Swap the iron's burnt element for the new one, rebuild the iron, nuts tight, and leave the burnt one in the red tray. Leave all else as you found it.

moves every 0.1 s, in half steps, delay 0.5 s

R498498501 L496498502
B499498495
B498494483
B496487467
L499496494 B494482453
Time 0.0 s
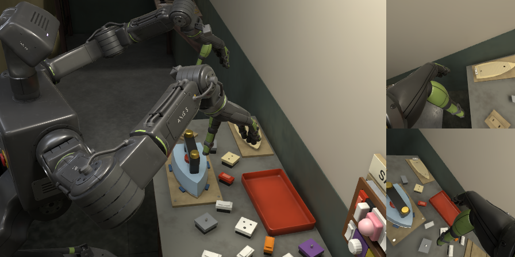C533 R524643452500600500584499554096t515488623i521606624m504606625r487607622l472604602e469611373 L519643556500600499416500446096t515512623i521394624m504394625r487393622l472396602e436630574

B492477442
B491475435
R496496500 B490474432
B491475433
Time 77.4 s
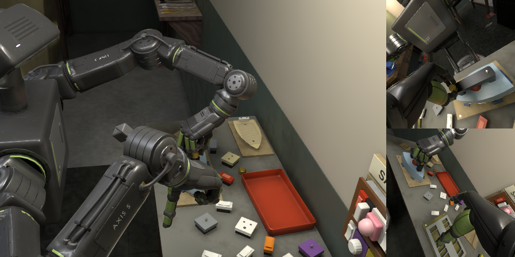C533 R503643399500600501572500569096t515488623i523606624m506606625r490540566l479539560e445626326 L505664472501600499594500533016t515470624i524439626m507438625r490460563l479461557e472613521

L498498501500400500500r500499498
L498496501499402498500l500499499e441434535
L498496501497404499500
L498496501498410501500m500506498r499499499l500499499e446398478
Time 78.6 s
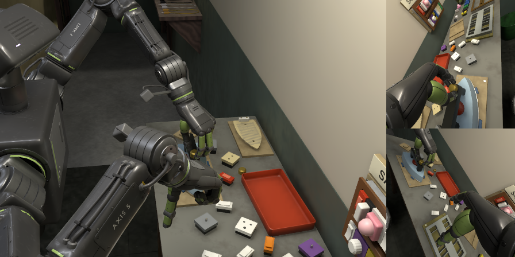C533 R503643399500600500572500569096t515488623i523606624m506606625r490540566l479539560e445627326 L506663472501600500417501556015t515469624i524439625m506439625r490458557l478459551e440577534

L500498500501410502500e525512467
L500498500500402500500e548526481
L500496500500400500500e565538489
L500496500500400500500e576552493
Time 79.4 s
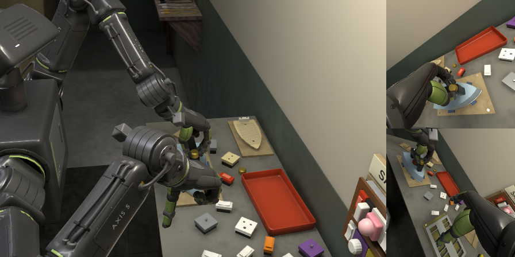C533 R502643398500600501572499569096t515488623i523606624m506606625r490540566l479539560e446626326 L506663472501600499420501440015t515469624i524439625m506439625r490458556l478458551e441572505

L500498500498400501500e569598509
L498498501499410503500e550582504
L497498503499428503500e511520475
L496498502501440502500e477466442
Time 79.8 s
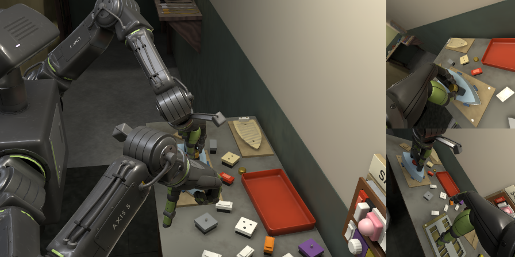C533 R502643398500600501572499569096t515488623i523606624m506606625r490540566l479539560e446626326 L505663471502600499474500404015t515469624i524439625m506439625r490458556l478458551e455583505

L496498502500450500500e469458435
L497498503497462499500e477474449
L497496503497476499500e486488469
hold
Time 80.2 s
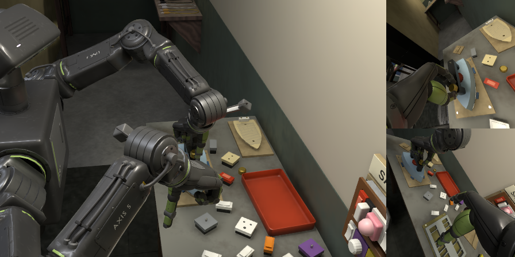C533 R503643399500600500572500569096t515488623i523606624m506606625r490540566l479539560e445627326 L505664471500600499542499409015t515469624i524439625m506439625r490458556l478458551e469602506

hold
hold
L497490503500510500500t501491497i499505498m500504498r500499500
L497484503500524500500t500498500i500501500m500501500r500499500e501498513
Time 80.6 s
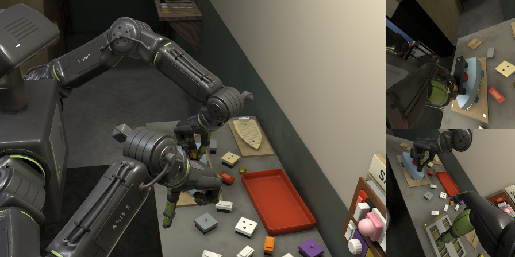C533 R502643398500600501572500569096t515488623i523606624m506606625r490540566l479539560e446626326 L505663471501600499571498429015t515470624i524439625m506439625r490458556l478458551e463595494

L497482503500542500500t500501500i500498500m500498500r500501500e503498527
L498486501500558500500t500503500i500496500m500496500r500501500e505500537
L498492501500576500500t500506500i500492500m500492500r500501501l500500501e512508552
L498498501499590498500t500508500i500491500m500490500r500501504l500502504e517522569
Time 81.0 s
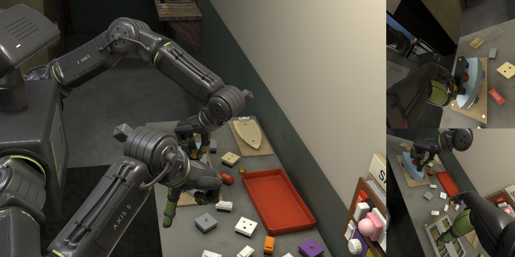C533 R503643398500600501572500569096t515488623i523606624m506606625r490540566l479539560e446626326 L505663471501600498569498428016t515470624i524439625m506439625r490458556l478458551e463594494

L500498500498596496500t500505500i500493500m500493500l501503504
L501498502499596498500r500501507l500501504e481476546
L496496502500598500500l500500502
L496498502500598500500r500500504l500500502
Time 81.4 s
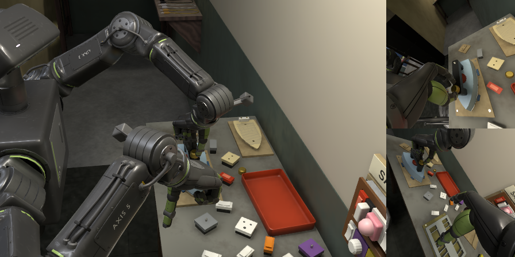C533 R502643398500600501572499569096t515488623i523606624m506606625r490540566l479539560e446626326 L505661471500600499533499406024t515474624i524435625m506435625r490458556l478458551e464595502

L499498503499598498500r500500502
L499498503499598498500l500500502
L497500503500598500500r500500501
L496500502500598500500l501500502
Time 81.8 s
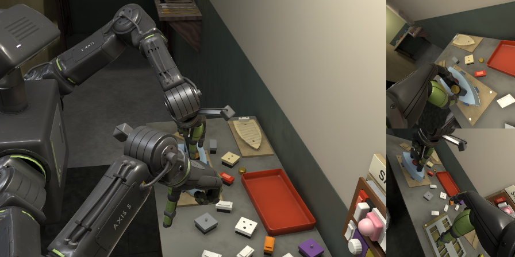C533 R502643398500600501572499569096t515488623i523606624m506606625r490540566l479539560e446627326 L505661472500600499461499408036t515479624i524428625m506428625r490460563l478460556e462592516

L498498501499596498500e476536589
L499498503500596500500
L497498503498594501500
L499500503498590501500
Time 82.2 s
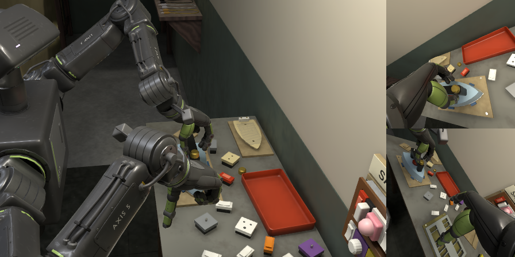C533 R502643399500600501572499569096t515488623i523606624m506606625r490540566l479539560e446627326 L505661472500600499409500459036t515479624i524428625m506428625r490460565l478460558e458594534

L499500503497586499500e492550543
L498498501499584498500e504556529
L501498502499584498500e521582517
L499500503500586500500
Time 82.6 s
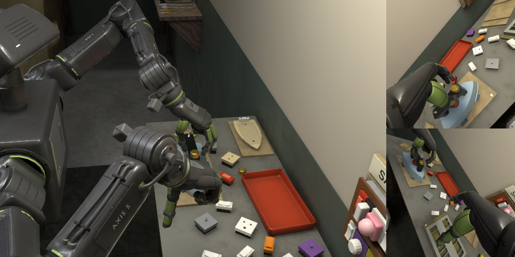C533 R502643398500600501572499569096t515488623i523606624m506606625r490540566l479539560e445627326 L505660472500600500405500531036t515479624i524428625m506428625r490460566l479460559e453604552

L500500504500590500500
L498498501500596500500
L498500501499598498500
L498500501499598498500
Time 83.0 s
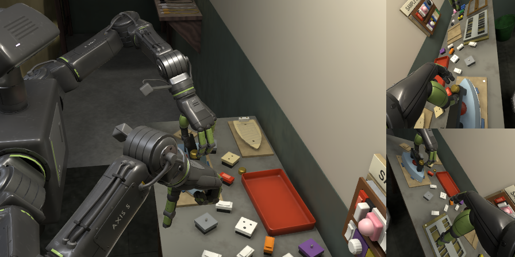C533 R502643398500600501572499569096t515488623i523606624m506606625r490540566l479539560e445627326 L506660472501600499442501581036t515479624i524428625m506428625r490460566l479460559e455618559

L498498501499598498500
L498498501499598498500e543500418
L496498502502600499500
L496498502502598499500e531474408
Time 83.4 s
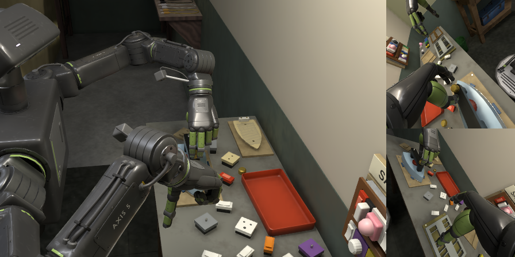C533 R503643399500600500572500569096t515488623i523606624m506606625r490540566l479539560e445627326 L506660472500600499500501600036t515479624i524428625m506428625r490460566l479460559e460627555

L498498501501596497500e518452416
L498498501501586497500e504426424
L498498501501574497500e492408427
L499498503499568498500e482408425
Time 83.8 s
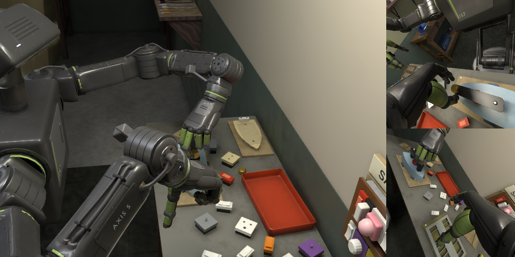C533 R503643398500600500572500569096t515488623i523606624m506606625r490540566l479539560e445627326 L505661472500600498567502574036t515479624i524428625m506428625r490460566l479460559e470632540

L500500504499566498500e479428428
L500506504500558500500e484458444
L497512503500542500500
L497512503500526500500
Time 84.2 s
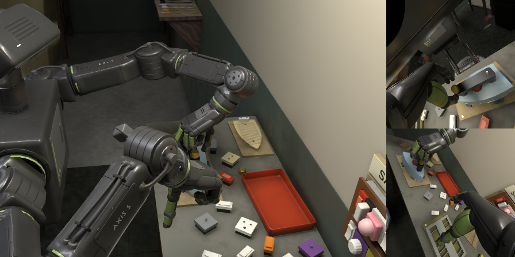C533 R503643398500600501572500569096t515488623i523606624m506606625r490540566l479539560e445627326 L505661471500600499599500515036t515479624i524428625m506428625r490460566l479460559e475622522

hold
L498500501
hold
hold
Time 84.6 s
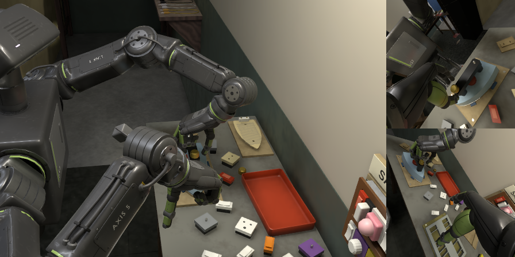C533 R502643398500600501572499569096t515488623i523606624m506606625r490540566l479539560e445626326 L505662471501600499594499467036t515479624i524428625m506428625r490460566l479460559e471606507

hold
L498498501500498500500t500495500i500504500m500505500
L498500501499496498500
L496500502499494498500i500504500m500505500
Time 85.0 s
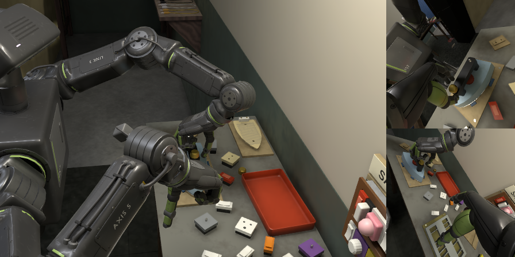C533 R503643398500600501572500569096t515488623i523606624m506606625r490540566l479539560e445626326 L505663472500600499592499462036t515479624i524428625m506428625r490460566l479460559e471607507

L497498503500494500500t500496500i500504500m500505500
L499496503500494500500t500496500i500504500m500505500
L498498501500494500500t500496500i500504500m500505500
L496498502500484500500t500496500i500505500m500505500e506514513
L496498502500470500500t500501500m500501500
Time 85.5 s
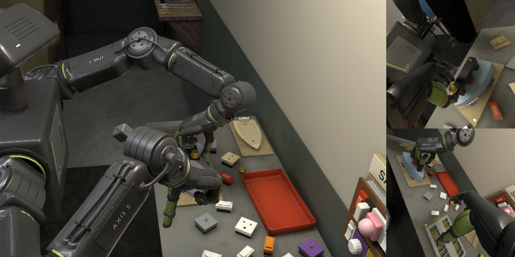C533 R503643398500600501572500569096t515488623i523606624m506606625r490540566l479539560e445626326 L505663471501600498593499464028t515475624i524431625m506432625r490460566l479460559e471607507

L499500503500448500500i500505500e506522534
L499498503500426500500t500497499i500501500m500502499e506526554
L499498503500410500500t501491498i499503499m500506498r500500499e501528576
L499500503500404500500t501485497i499505498m500509497r500500497l500500497e494532590
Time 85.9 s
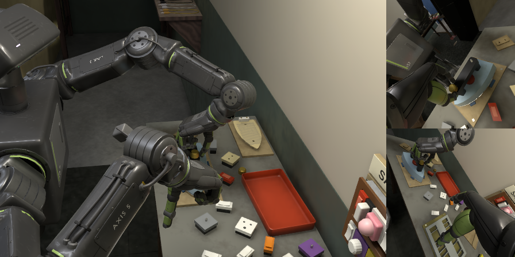C533 R503643398500600501572500569096t515488623i523606624m506606625r490540566l479539560e445627326 L505663471501600499595499469019t515471624i524436625m506437626r490460566l479460559e472608508

L499498503500400500500t501484495i498508497m500510496e484532599
L499498503500398500500r500500497e475528598
L499498503499400498500r500500497l501499498
L499498503499398498500t501486496l501499498
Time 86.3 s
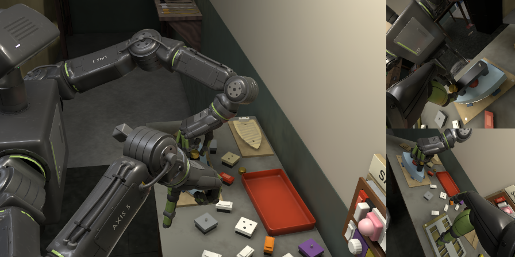C533 R502643398500600501572499569096t515488623i523606624m506606625r490540566l479539560e445626326 L505663472501600499599499514018t515471624i524438626m506437626r490460566l479460559e472613520

L499498503500398500500r500500497l500499498e444468572
L498498501500400500500
L499498503499402498500r500499497l500500498e440436537
L497498503499404498500
